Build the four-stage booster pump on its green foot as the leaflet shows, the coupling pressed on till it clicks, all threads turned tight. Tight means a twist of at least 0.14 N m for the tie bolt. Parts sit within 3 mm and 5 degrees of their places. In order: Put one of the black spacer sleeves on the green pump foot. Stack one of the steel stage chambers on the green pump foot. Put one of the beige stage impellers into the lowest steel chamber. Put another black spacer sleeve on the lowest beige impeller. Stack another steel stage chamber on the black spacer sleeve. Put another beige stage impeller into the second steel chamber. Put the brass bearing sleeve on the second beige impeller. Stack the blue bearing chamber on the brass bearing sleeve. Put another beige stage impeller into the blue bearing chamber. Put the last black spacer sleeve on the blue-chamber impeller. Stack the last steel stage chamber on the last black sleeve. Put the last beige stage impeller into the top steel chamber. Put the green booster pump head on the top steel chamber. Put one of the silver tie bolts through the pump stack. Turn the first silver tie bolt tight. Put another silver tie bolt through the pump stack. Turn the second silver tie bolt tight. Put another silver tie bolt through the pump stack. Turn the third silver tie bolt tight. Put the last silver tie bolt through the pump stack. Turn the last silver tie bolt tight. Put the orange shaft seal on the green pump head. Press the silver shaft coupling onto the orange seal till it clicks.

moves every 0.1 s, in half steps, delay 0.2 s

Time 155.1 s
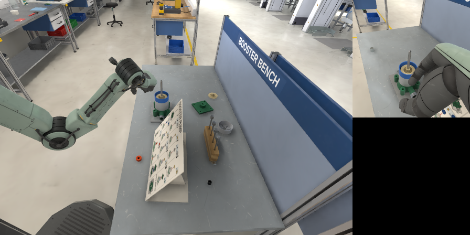C543 R468622423465588533567499574018t519530649i520582650m508552590r486548580e404624354

B499499431
B499499431
B499499432
B499498434
B499498436
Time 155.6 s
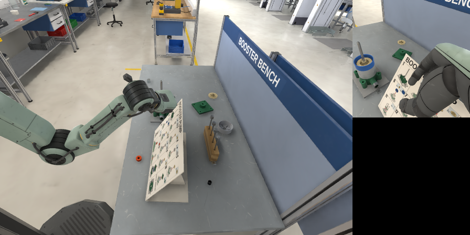C543 R492622389475588541585499553018t519530649i520582650m508552590r486548580e413624339

B499498438
B499498441
B499498444
B499498447
B499498449
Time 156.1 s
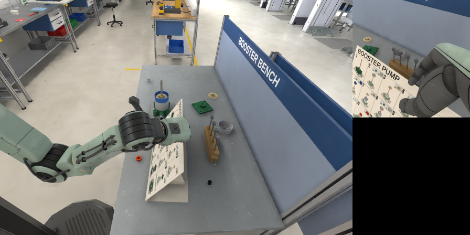C543 R505622354485588546595499532018t519530649i520582650m508552590r486548580e417624324

B499498453
R499500502 B498498458
B498498462
B498498464
B498498469
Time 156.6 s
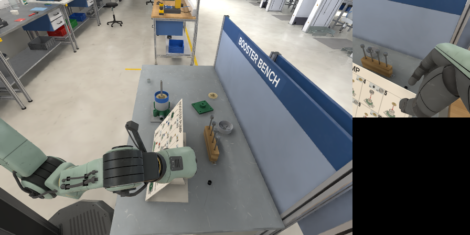C543 R510622326494587548599499514018t519530649i520582650m508552590r486548580e417624312

B498498474
B498498479
R499500502 B499498484
R501500504 B499498488
B499498494
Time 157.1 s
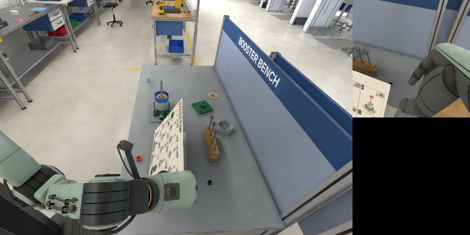C543 R510622310499588548600499504018t519530649i520582650m508552590r486548580e416624305

hold
hold
B500500500
R500504500
R500514500e500514500
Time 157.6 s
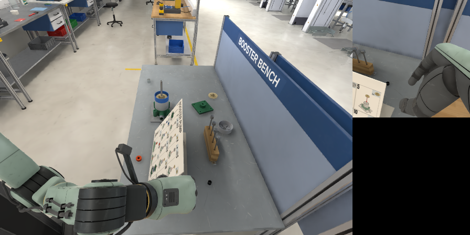C543 R510622308500588548600499502018t519530649i520582650m508552590r486548580e416624303

R500526500e500528500
R500536500e500538500
R500544500e497542501
R500552500e495544503
R500546500e497542501
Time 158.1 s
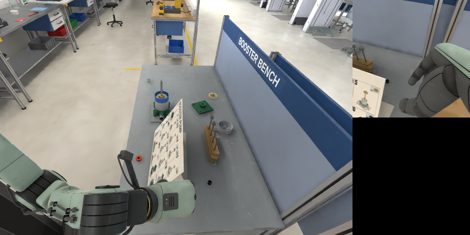C543 R510628308500588548600499502018t519530649i520582650m508552590r486548580e416629304

R500540500e500540500
R500538500e500540500
R500540500e500540500
R500538500e500540500
R500538500e500540500
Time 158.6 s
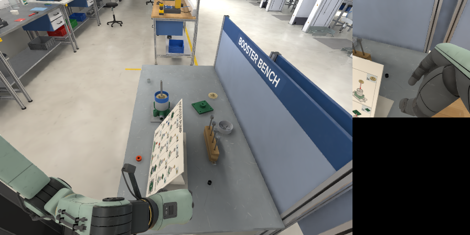C543 R510641307500588548600499502018t519530649i520582650m508552590r486548580e415640304

R500540500e500540500
R499540502e500540500
R499540502e500540500
R500538500e500540500
R500538500e501540498
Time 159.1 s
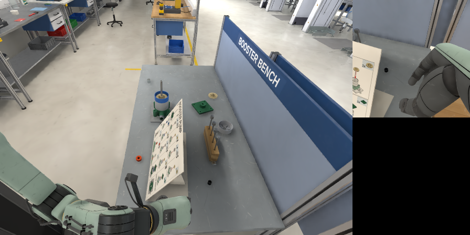C543 R510652308500588548600499502018t519530649i520582650m508552590r486548580e415652304

R500538500e501540498
R500540500e500540500
R500538500e503538499
R500530500e505538497
R500518500e505528497
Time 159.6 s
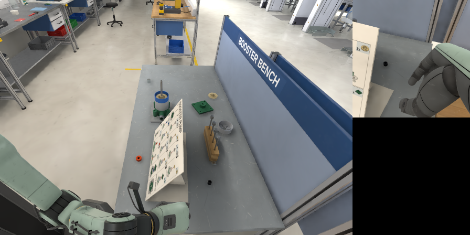C543 R510663308500588548600499502018t519530649i520582650m508552590r486548580e415663304

hold
hold
hold
hold
hold
